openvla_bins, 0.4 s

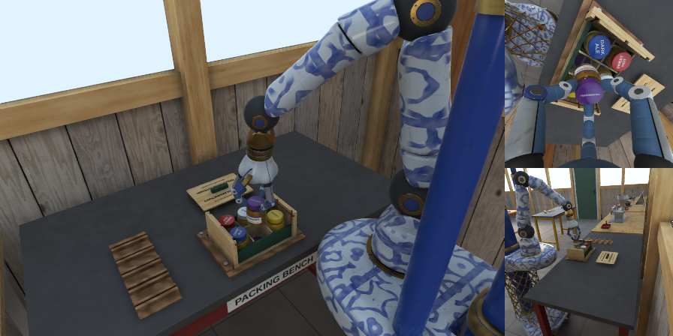R 10 84 851, -4 78 63, -55 -54 64, 37, tips 0 -27 145, 24 14 145, -22 13 145. Base. Camera 660, -5 -85 -52

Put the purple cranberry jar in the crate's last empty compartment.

129 141 136 128 128 128 40 128 128 128 128 128 128 128 128 128 128 128 128
